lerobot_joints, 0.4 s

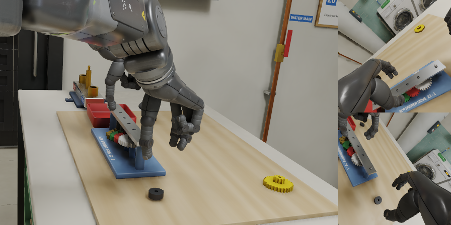R joints 115 66 -119 122 74 -46 33, 441 -229 111, 0 0 -100, 87 49 0, 60, tips 15 9 125, 23 84 125, 6 84 125, -10 40 66, -22 39 60. L joints 113 15 -112 113 64 -74 105, 442 -9 119, 1 1 -100, -100 0 -1, 52, tips 15 -13 124, 24 -80 125, 6 -80 126, -10 -40 66, -22 -39 59. Torso joints 295. Base. Camera 194 -827 355, 37 89 -28, 93 -36 10
{"right_j1.pos": 115.4, "right_j2.pos": 66.4, "right_j3.pos": -119.0, "right_j4.pos": 121.9, "right_j5.pos": 74.2, "right_j6.pos": -45.8, "right_j7.pos": 33.0, "right_grip.pos": 62, "right_thumb_x.pos": 15.2, "right_thumb_y.pos": 9.2, "right_thumb_z.pos": 124.6, "right_index_x.pos": 23.4, "right_index_y.pos": 84.0, "right_index_z.pos": 125.4, "right_middle_x.pos": 6.3, "right_middle_y.pos": 84.2, "right_middle_z.pos": 125.5, "right_ring_x.pos": -10.1, "right_ring_y.pos": 40.4, "right_ring_z.pos": 66.0, "right_little_x.pos": -21.7, "right_little_y.pos": 38.7, "right_little_z.pos": 59.7, "left_j1.pos": 113.1, "left_j2.pos": 14.9, "left_j3.pos": -111.6, "left_j4.pos": 113.1, "left_j5.pos": 64.3, "left_j6.pos": -74.0, "left_j7.pos": 104.8, "left_grip.pos": 54, "left_thumb_x.pos": 15.1, "left_thumb_y.pos": -13.4, "left_thumb_z.pos": 124.4, "left_index_x.pos": 24.0, "left_index_y.pos": -80.0, "left_index_z.pos": 125.4, "left_middle_x.pos": 6.1, "left_middle_y.pos": -80.4, "left_middle_z.pos": 125.8, "left_ring_x.pos": -10.0, "left_ring_y.pos": -40.3, "left_ring_z.pos": 65.8, "left_little_x.pos": -21.5, "left_little_y.pos": -39.0, "left_little_z.pos": 59.2, "t1.pos": 295.3, "forward.pos": 0.0, "left.pos": 0.0, "turn_left.pos": 0.0}

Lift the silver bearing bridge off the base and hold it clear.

{"right_j1.pos": 115.4, "right_j2.pos": 66.4, "right_j3.pos": -119.0, "right_j4.pos": 121.8, "right_j5.pos": 74.4, "right_j6.pos": -45.7, "right_j7.pos": 32.8, "right_grip.pos": 62, "right_thumb_x.pos": 15.3, "right_thumb_y.pos": 9.7, "right_thumb_z.pos": 124.7, "right_index_x.pos": 23.3, "right_index_y.pos": 83.7, "right_index_z.pos": 125.5, "right_middle_x.pos": 6.2, "right_middle_y.pos": 83.8, "right_middle_z.pos": 125.5, "right_ring_x.pos": -10.2, "right_ring_y.pos": 40.4, "right_ring_z.pos": 65.8, "right_little_x.pos": -21.2, "right_little_y.pos": 39.2, "right_little_z.pos": 59.3, "left_j1.pos": 111.8, "left_j2.pos": 14.6, "left_j3.pos": -112.4, "left_j4.pos": 113.1, "left_j5.pos": 62.6, "left_j6.pos": -73.7, "left_j7.pos": 105.6, "left_grip.pos": 43, "left_thumb_x.pos": 15.1, "left_thumb_y.pos": -18.4, "left_thumb_z.pos": 124.4, "left_index_x.pos": 24.0, "left_index_y.pos": -75.0, "left_index_z.pos": 125.4, "left_middle_x.pos": 6.1, "left_middle_y.pos": -74.4, "left_middle_z.pos": 124.8, "left_ring_x.pos": -10.0, "left_ring_y.pos": -40.3, "left_ring_z.pos": 65.9, "left_little_x.pos": -21.3, "left_little_y.pos": -39.0, "left_little_z.pos": 59.3, "t1.pos": 295.3, "forward.pos": 0.0, "left.pos": 0.1, "turn_left.pos": 0.0}
